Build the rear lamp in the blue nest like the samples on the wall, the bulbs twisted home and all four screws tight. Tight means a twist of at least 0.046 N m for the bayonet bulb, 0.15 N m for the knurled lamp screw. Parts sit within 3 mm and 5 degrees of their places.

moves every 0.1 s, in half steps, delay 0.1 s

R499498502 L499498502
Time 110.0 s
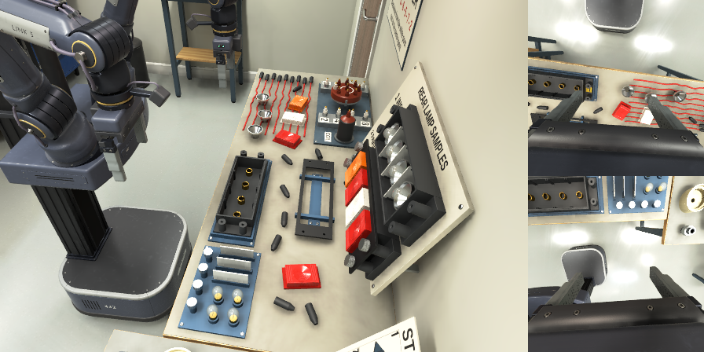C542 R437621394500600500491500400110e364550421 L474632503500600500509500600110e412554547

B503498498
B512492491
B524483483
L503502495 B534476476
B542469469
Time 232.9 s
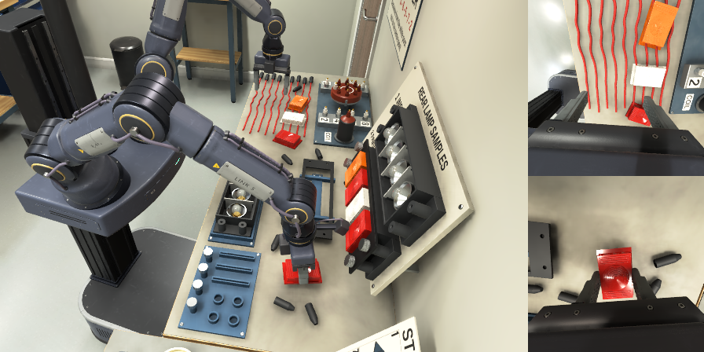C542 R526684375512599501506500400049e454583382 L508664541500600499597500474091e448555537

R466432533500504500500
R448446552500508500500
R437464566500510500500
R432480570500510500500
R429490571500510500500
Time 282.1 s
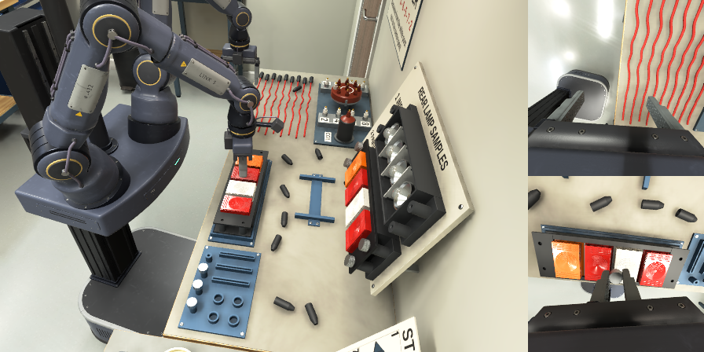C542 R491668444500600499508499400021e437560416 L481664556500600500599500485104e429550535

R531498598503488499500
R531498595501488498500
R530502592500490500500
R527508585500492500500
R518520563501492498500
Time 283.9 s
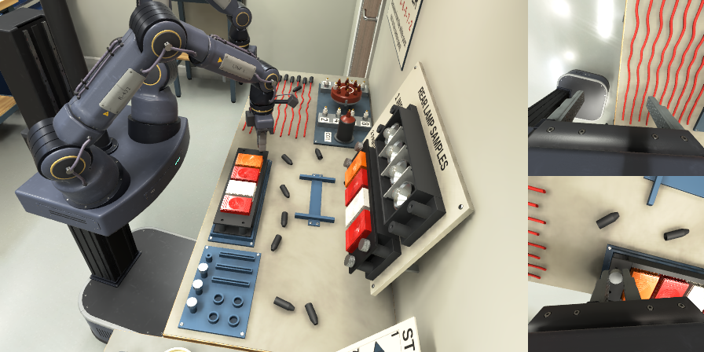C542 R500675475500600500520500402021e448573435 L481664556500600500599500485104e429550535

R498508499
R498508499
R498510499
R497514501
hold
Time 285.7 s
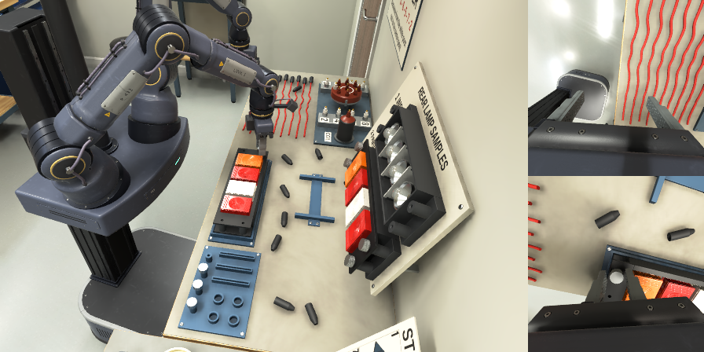C542 R500678475500600500520500402031e449574436 L481664556500600500599500485104e428550535

R483454453
R474468420
R469484402
R467494399500498500500
R467498399
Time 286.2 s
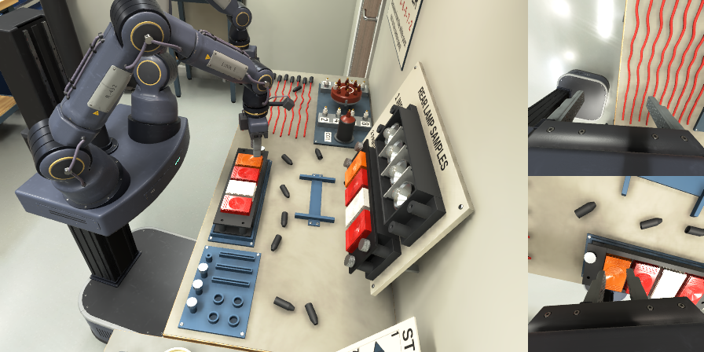C542 R496668460500600500520500402034e442565424 L481664556500600500599500485104e429550535

R466498396
R467498399
R466498396
R468500397
R467500399
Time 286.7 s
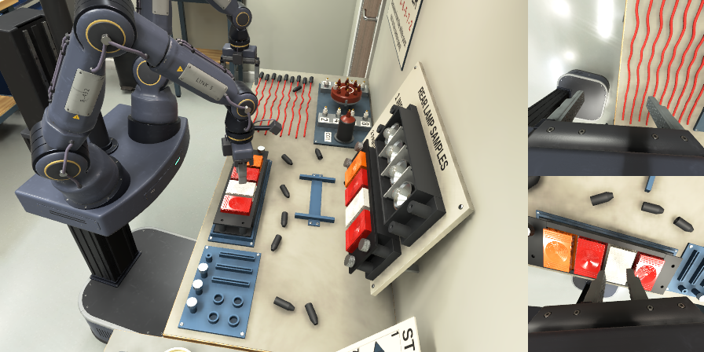C542 R487668432500600500520500402034e434557407 L481664556500600500599500485104e429550535

R467498399
R468498400
R467500399
R467500399
R467500399
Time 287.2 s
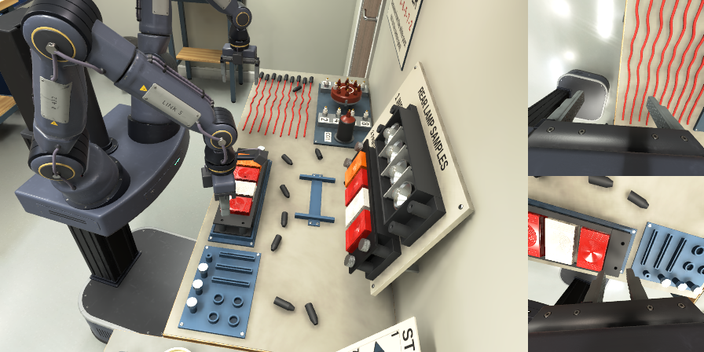C542 R477668401500600500520500402034e421554389 L481664556500600500599500485104e429550535

R468504400
R469516405
R472528419
R481538446
R489538473
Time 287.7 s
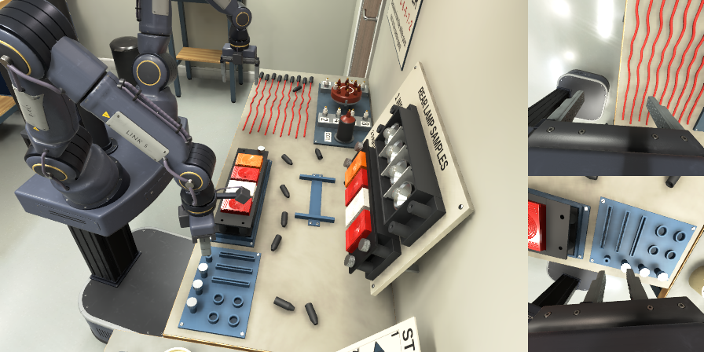C542 R470672378500600500520500402034e417556382 L481664556500600500599500485104e429550535

R495522489
hold
hold
R499498502
R499504502
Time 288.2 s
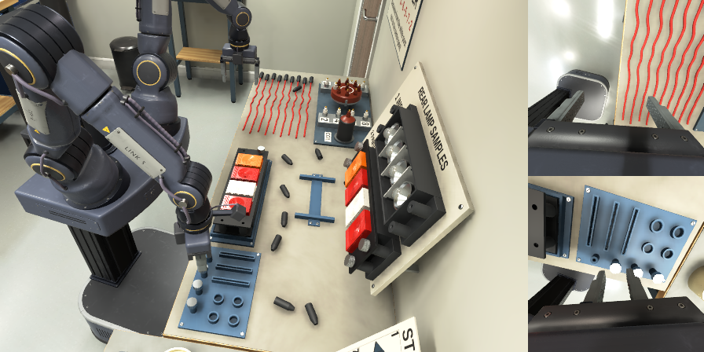C542 R469677374500600500520500402034e420558380 L481664556500600500599500485104e429550535

R499518502
R497534501
R497538501
R497534501501498498500
R497518501
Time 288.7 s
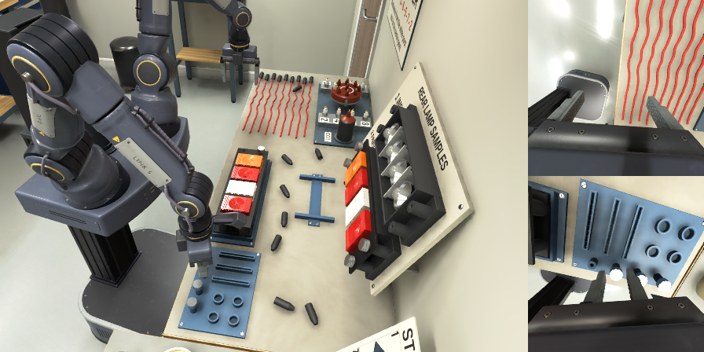C542 R469686374500600500521500402034e426561379 L481664556500600500599500485104e429550535

hold
hold
R499498502500500500466
hold
R498500499
hold
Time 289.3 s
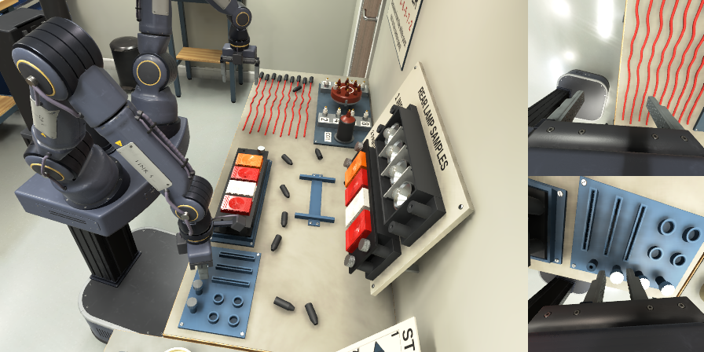C542 R469686374500600500521500402034e427561378 L481664556500600500599500485104e429550535

hold
hold
R497494501
R497472501
R499448502
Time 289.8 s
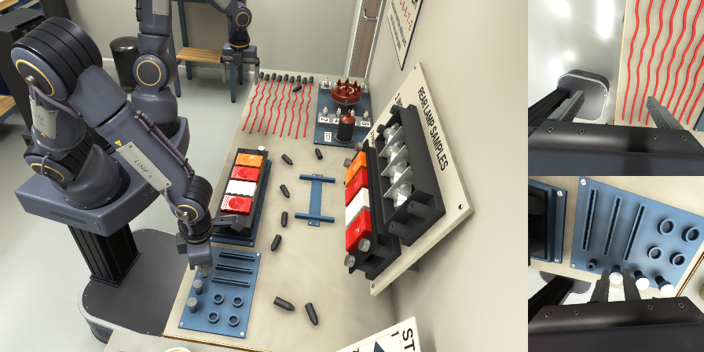C542 R469685374500600500521500402021e427561378 L481664556500600500599500485104e429550535

R500430507
R501426520500498500500
R507438550500490500500
R513458578500482500500
R516478595500480500500
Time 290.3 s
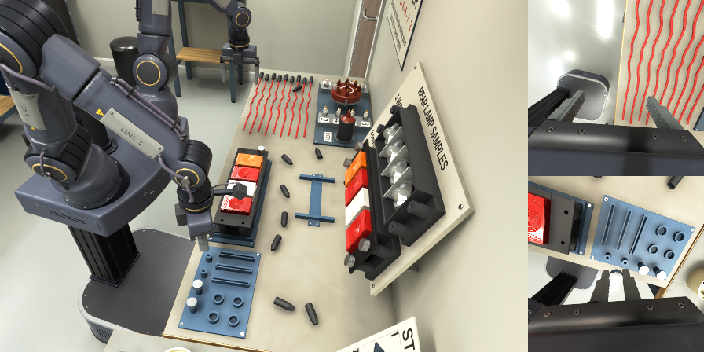C542 R470668382501600500526500404021e415554382 L481664556500600500599500485104e429550535

R515490601500482500500
R516498602500482500500
R515500604500480500500
R515498601500480500500
R515498601501480498500
